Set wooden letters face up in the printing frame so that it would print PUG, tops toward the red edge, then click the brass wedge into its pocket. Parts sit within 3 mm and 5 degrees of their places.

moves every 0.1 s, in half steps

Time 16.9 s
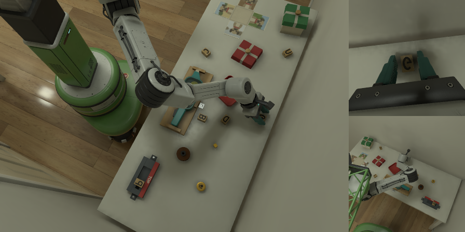C570 R574785345553582478462500407044e473691339

R500500500500500500460
R500500500500500500460
hold
hold
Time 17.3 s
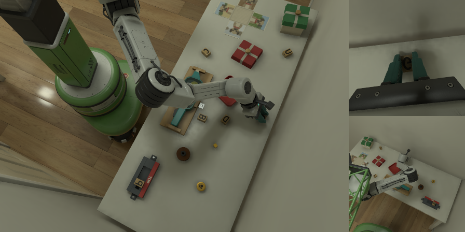C570 R574785345553582478462500407025e473691339

hold
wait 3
R496466500500506500500
R490434495500512500500
R475430485500524500500
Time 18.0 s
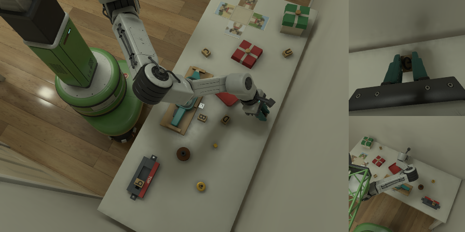C570 R572776344552582474456500410025e472686339

R462448478500534500500e470470495
R452466475500538500500e465502488
R451482473500540500500e469508489
R449492472500540500500
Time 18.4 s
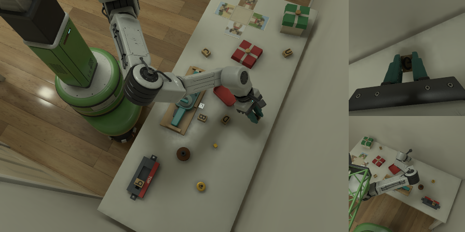C570 R562770339543582461433500426025e465683338

R449494472500538500500
R449496472500538502500
R447498472500540502500
R446498474500540500500
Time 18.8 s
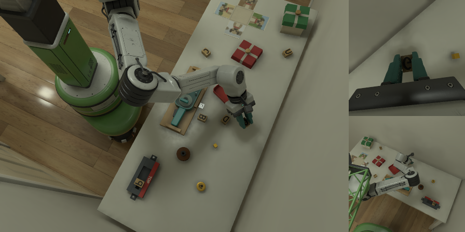C570 R551769333530582451414500449025e462682337

R446500474500540500500
R446500474500540500500
R446500476500540500500
R446500476500538500500
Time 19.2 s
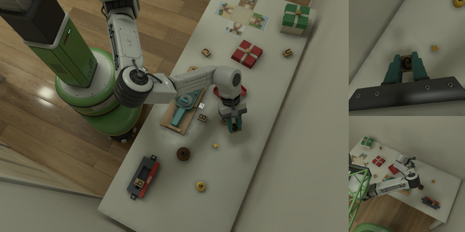C570 R541769328516582445404501473025e458683336

R444500476500538502500e490494499
R444498476500540502500e490494499
R446498476500540500500e488496499
R446500476500540500500
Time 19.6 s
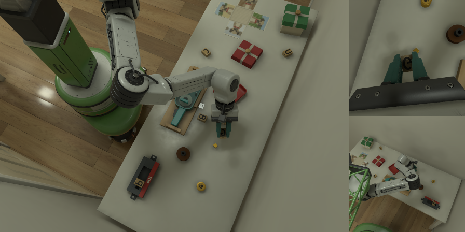C570 R527769322497582443400500505025e455682335

R446498476500538502500
R446500478500538502500
R446500478500540500500
R446500478500540500500
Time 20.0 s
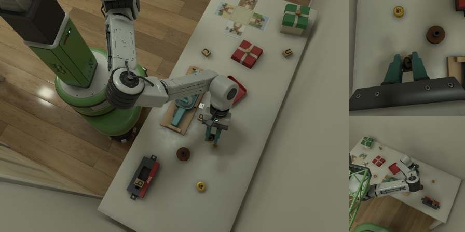C570 R517769318483582446405500530025e452683335

R446498478500540500500
R446498480500538500500
R446500480500538500500e482500498
R446500480500540500500e484500498
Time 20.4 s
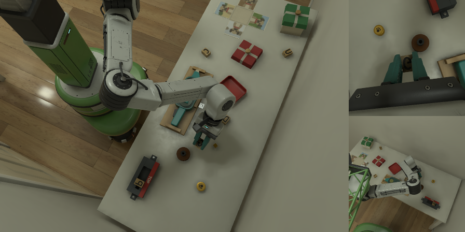C570 R504769313466582454420500560025e447683334

R448500482500540502500e484502498
R448498480500538502500e480500500
R448498480500538500500
R448498482500540500500e482494500
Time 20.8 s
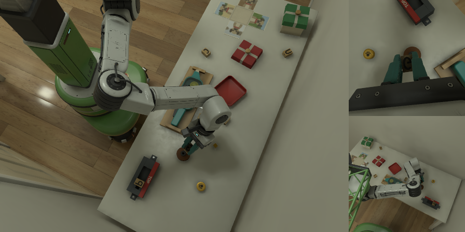C570 R492769309454582466440500580025e443684334

R448500482500540500500e486490501
R450500483500538500500e484496500
R450500483500538500500e480502500
R450498483500540500500
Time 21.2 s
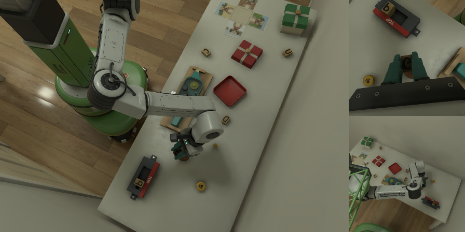C570 R481769305446582481466500594025e439683334

R450498483500540500500
R450500483500538502500
R452500483500538502500
R452500483500538500500
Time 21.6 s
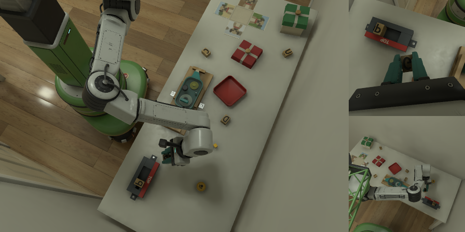C570 R471769301442582497495500600025e434684334

R450498483500540500500
R452498483500540500500e480504502
R452500481500538500500e484506500
R450502481498538500500e482508500
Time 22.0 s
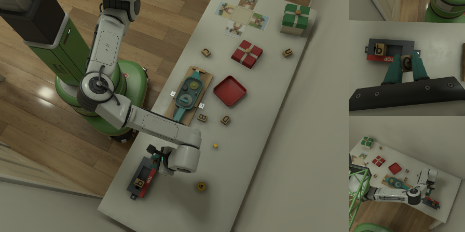C570 R460769297444582514524500597025e430686334

R448508480498536500500
R450524481500530500500
R456536481500522500500
R473526489
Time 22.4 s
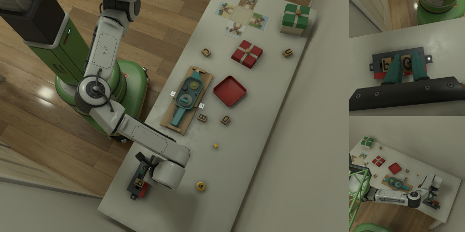C570 R450775293448582525544500590025e426691334

R490508495
R500500500500500500500
R500500500
hold
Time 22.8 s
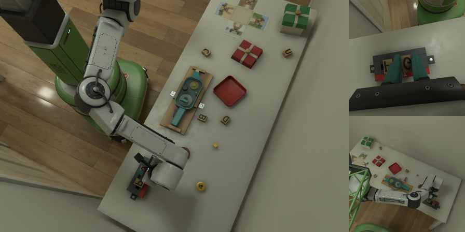C570 R450775293448582525544500590025e425692334

hold
R500506502
R500512504
R500518504
R500518500
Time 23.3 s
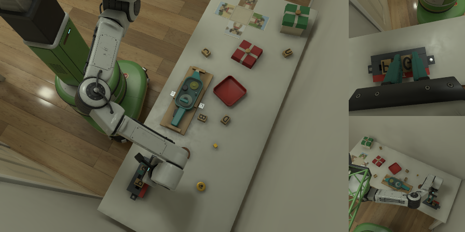C570 R450778293448582525544500590025e425694334

R500518500
R500516500
R500516502
R500516502
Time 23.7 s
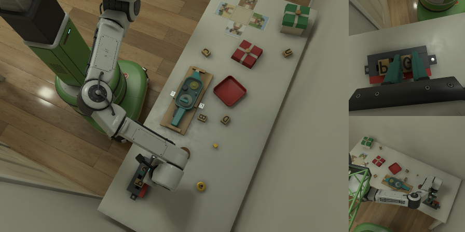C570 R450781293448582525544500590025e426696334

hold
hold
hold
R502502502500500500510
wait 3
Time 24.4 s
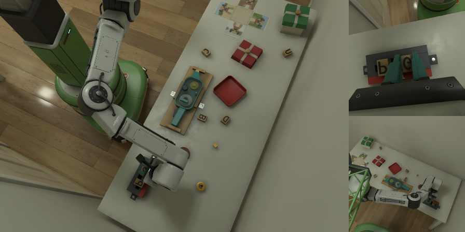C570 R450782293448582525544500590025e426697334

hold
hold
R500500500
hold
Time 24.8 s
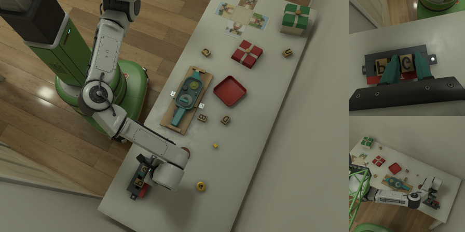C570 R450783293448582525544500590035e426697334

hold
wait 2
R500486500e504486498
R504472502
R520458518500496500500
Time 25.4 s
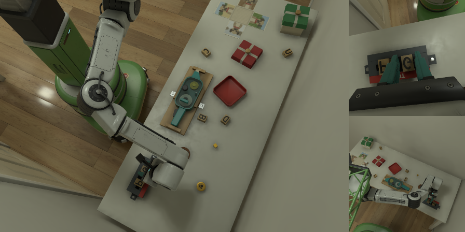C570 R450780293448582525544500590035e426694334

R540456536500492500500
R559466550500482500500
R572482560502474500520e526470501
R576492564502468500500
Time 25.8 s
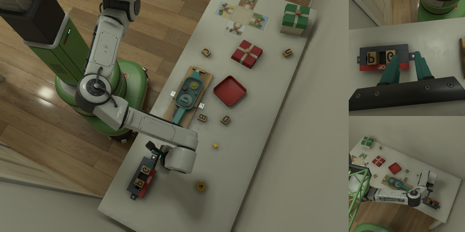C570 R462773303445582518532500595035e428688334

R576496562500464500500
R574500560500462500500
R574500560500462500500
R574500560500462500500
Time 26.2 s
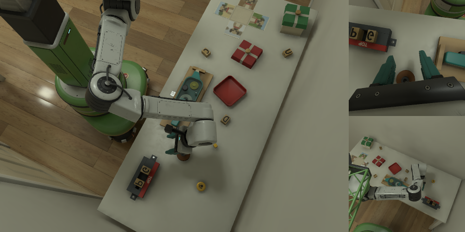C570 R478773317442582502505500600055e437686334

R576500560502464500500e558494502
R576500560502464500500
R576500560500462500500
R576498560500462500500
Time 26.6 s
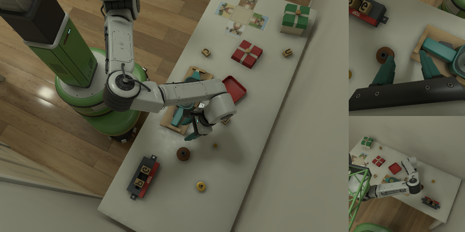C570 R492773328443581489480500598055e451686334

R576500558500464500500
R576500560500464498500e571504514
R578500561500462498500e573502518
R578500561500462500500e574502522
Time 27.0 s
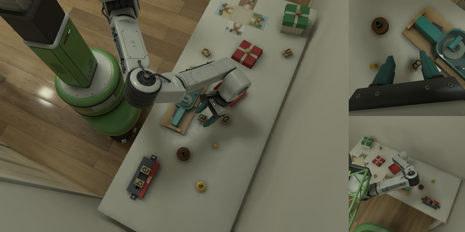C570 R511773343450582471451500587055e466687337

R578500561500462500500e576508526
R578498561500462500500e575508530
R578500561500462500500e575508534
R578500561500464500500e571510536
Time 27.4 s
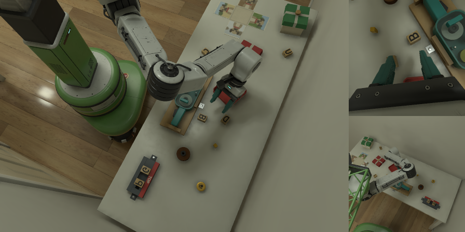C570 R528773356460581458428500569055e483688344

R578500563502464500500e568508539
R580500563502462500500
R580498563500462498500
R580498563500462498500
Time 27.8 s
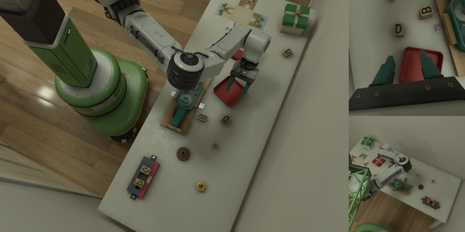C570 R545773370473582449412499547055e497690353

R580500563500462500500
R580500563500462500500e555504552
R580500565500464498500e553504554
R580498565500462498500e550506556
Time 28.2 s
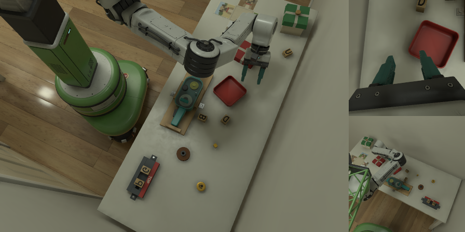C570 R562773383488582444402499521055e509692364

R580500565500462500500e544504555
R580500565500462500500e542508557
R580498565500462498500e538506556
R579498567500462498500
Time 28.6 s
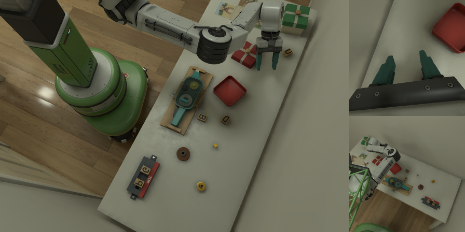C570 R580773398504582443400499493055e519693377

R582500565500462498500
R581502567500464500500
R579504567500466500500e531512566
R575510566500472498500e527516565
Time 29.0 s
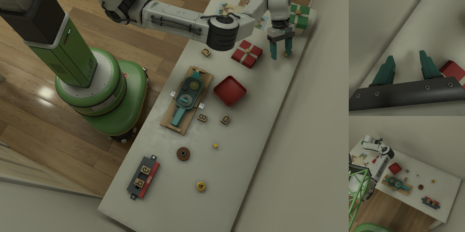C570 R597773412518582445406499466055e526696390

R568514557500480498500e525524567
R546520539
R522522520
R508516505502498498500
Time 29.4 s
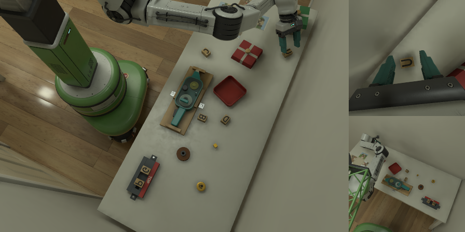C570 R608777421524582447409499458055e530701402

R502506500
R500500498500500500500
hold
hold
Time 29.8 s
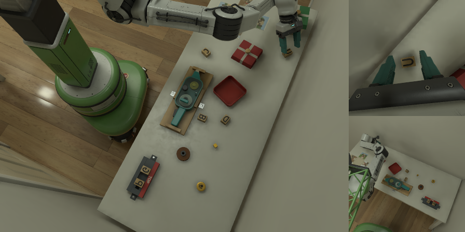C570 R608778421524582448409500457055e530702402

R498498500
hold
R500506498
R504522496500496500500
R504532496
